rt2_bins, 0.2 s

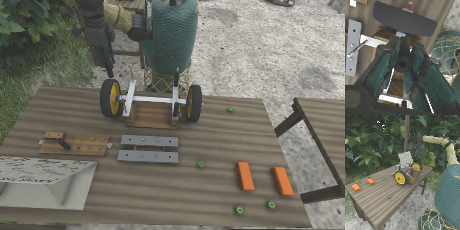R 574 -312 339, 1 -1 -100, -99 10 -1, 18. Base. Camera 1142 -130 768, -57 11 -82, 9 99 8

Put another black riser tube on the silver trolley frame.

0 102 149 139 128 128 128 233 128 128 128
